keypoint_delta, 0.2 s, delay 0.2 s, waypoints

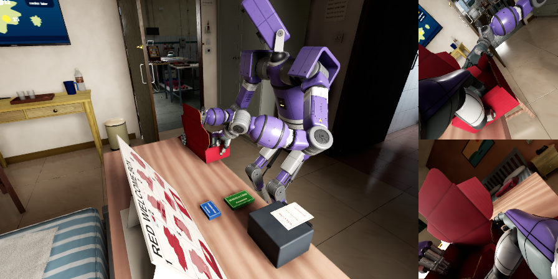R -69 451 985, 45 23 -86, -89 0 -46, 96, tips 15 -26 115, 21 119 116, 5 120 117, -13 120 113. L 36 456 829, -15 99 4, 54 12 -84, 7, tips 16 -38 122, 24 -60 124, 10 -60 124, -11 -43 56. Base. Camera 1254, -1 43 90, 100 2 0

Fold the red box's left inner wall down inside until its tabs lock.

R502499499498501500498501501t500500500i499499501r500500500 L499503503498499502505501490t503472486i497514494m495517491r500500500 B500500500
